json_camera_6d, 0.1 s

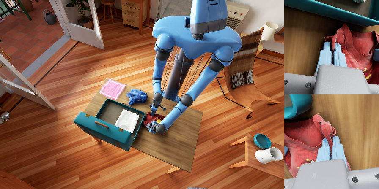R 102 185 1397, -15 73 67, 35 -59 72, 8. L 58 285 1326, -38 9 92, 39 -89 25, 8. Base. Camera 1310, 4 -53 -85
{"right": {"position": [0.102, 0.185, 1.397], "rotation": [-0.922, -0.348, 0.168, 0.355, -0.592, 0.724], "gripper": 0.008}, "left": {"position": [0.058, 0.285, 1.326], "rotation": [-0.843, -0.449, -0.298, 0.386, -0.889, 0.247], "gripper": 0.008}, "base": [0.000, 0.000, 0.000]}

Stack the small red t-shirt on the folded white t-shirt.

{"right": {"position": [0.103, 0.171, 1.375], "rotation": [-0.922, -0.348, 0.167, 0.355, -0.592, 0.723], "gripper": 0.006}, "left": {"position": [0.059, 0.271, 1.304], "rotation": [-0.843, -0.449, -0.297, 0.386, -0.889, 0.247], "gripper": 0.007}, "base": [0.000, 0.000, 0.000]}
